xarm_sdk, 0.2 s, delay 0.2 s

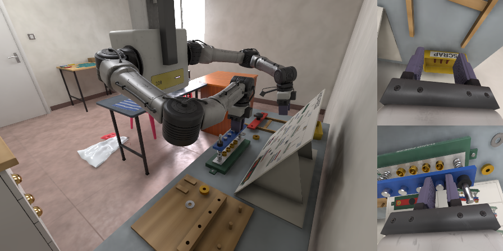R 416 49 110, -1 0 -100, -1 100 0, 22. L 527 352 104, 17 1 -99, -7 100 0, 56. Base. Camera 676 -587 472, -56 68 -47, 78 62 -4
right.set_servo_cartesian([415.7, 49.4, 110.3, 179.9, -0.4, -179.3])
right.set_gripper_position(203)
left.set_servo_cartesian([527.5, 352.4, 104.1, 179.9, 9.9, -175.8])
left.set_gripper_position(510)
base.move(0.0, 0.0, 0.0)

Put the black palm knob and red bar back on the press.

right.set_servo_cartesian([414.9, 48.7, 110.3, 179.9, -0.5, -179.3])
left.set_servo_cartesian([432.5, 345.5, 106.5, 180.3, 2.7, -179.0])
base.move(0.0, -0.1, 0.0)
